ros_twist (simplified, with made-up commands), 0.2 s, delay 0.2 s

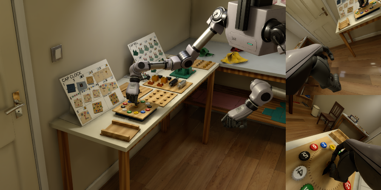R 575 -342 53, 0 6 -100, 67 74 4, 1, tips 13 34 109, 22 55 110, 5 45 63, -12 43 56, -28 41 51. L 420 330 173, 0 0 -100, -87 50 0, 28, tips 16 -17 109, 24 -76 110, 5 -43 74, -11 -40 65, -27 -38 59. Base. Camera 1546 1363 1037, -47 -78 -42, -86 51 0

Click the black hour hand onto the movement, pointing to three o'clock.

right_twist: {linear: {x: 0.003, y: 0.000, z: 0.002}, angular: {x: 0.00, y: 0.00, z: 0.00}}
right_gripper: {position: 0.001}
right_thumb: {thumb_x: 0.000, thumb_y: 0.000, thumb_z: 0.000}
right_index: {index_x: 0.000, index_y: 0.000, index_z: 0.000}
right_middle: {middle_x: 0.000, middle_y: 0.000, middle_z: 0.000}
right_ring: {ring_x: 0.000, ring_y: 0.000, ring_z: 0.000}
right_little: {little_x: 0.000, little_y: 0.000, little_z: 0.000}
left_twist: {linear: {x: 0.000, y: 0.000, z: 0.000}, angular: {x: 0.00, y: 0.00, z: 0.00}}
left_gripper: {position: 0.028}
left_thumb: {thumb_x: 0.000, thumb_y: 0.000, thumb_z: 0.000}
left_index: {index_x: 0.000, index_y: 0.000, index_z: 0.000}
left_middle: {middle_x: 0.000, middle_y: 0.000, middle_z: 0.000}
left_ring: {ring_x: 0.000, ring_y: 0.000, ring_z: 0.000}
left_little: {little_x: 0.000, little_y: 0.000, little_z: 0.000}
cmd_vel: {linear: {x: 0.000, y: 0.000}, angular: {z: 0.00}}
